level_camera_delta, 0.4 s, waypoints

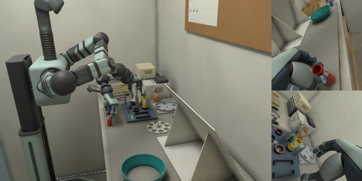R -18 425 1132, 15 96 22, 55 -26 79, 51, tips 13 7 105, 20 71 106, 6 71 105, -8 34 55. L -162 547 1115, -17 97 -19, -74 1 67, 16, tips 12 -25 104, 20 -53 105, 5 -54 105, -8 -34 51. Base. Camera 620, -2 35 94, 100 5 0

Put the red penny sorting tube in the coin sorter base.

R500500500500500500501t500500500i500500500m500500500r500500500 L502455542500479500485t501485496i499508497m500507498r500499497
